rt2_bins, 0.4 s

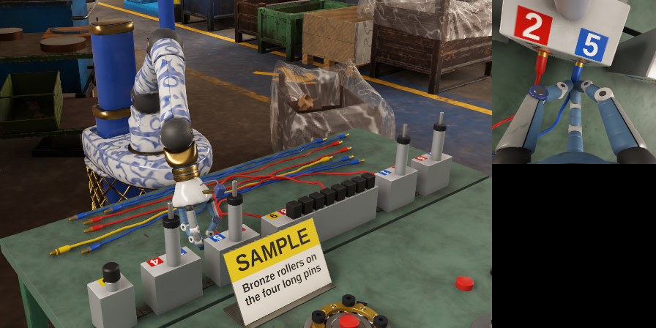R 668 -213 57, 36 -1 -93, -23 -97 -8, 0, tips 0 -10 147, 6 4 148, -3 5 143. Base. Camera 1652 -839 764, -73 56 -40, 61 79 -1

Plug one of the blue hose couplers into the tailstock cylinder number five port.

0 120 127 128 128 128 128 140 128 128 128 128 128 128 128 128 128 129 128 128
